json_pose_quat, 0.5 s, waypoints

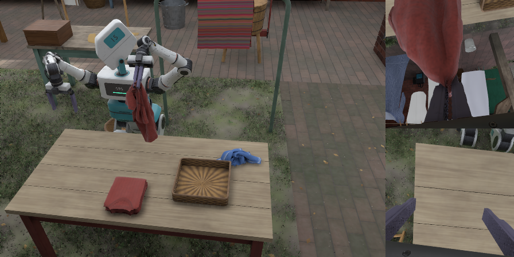R 450 -220 1058, 0 0 -100, 0 100 0, 128. L 504 271 1282, 83 4 -55, -5 100 0, 7. Base. Camera 1881 855 2106, -78 -17 -60, -19 98 -3
{"right": {"position": [0.450, -0.220, 1.058], "rotation": [0.000, 0.000, 1.000, -0.002], "gripper": 0.128}, "left": {"position": [0.504, 0.271, 1.282], "rotation": [0.474, -0.020, 0.880, 0.011], "gripper": 0.007}, "base": [0.000, 0.000, 0.000]}

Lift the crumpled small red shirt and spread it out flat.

{"right": {"position": [0.449, -0.220, 1.058]}, "left": {"position": [0.505, 0.246, 1.358], "rotation": [0.549, -0.019, 0.836, 0.013], "gripper": 0.006}}
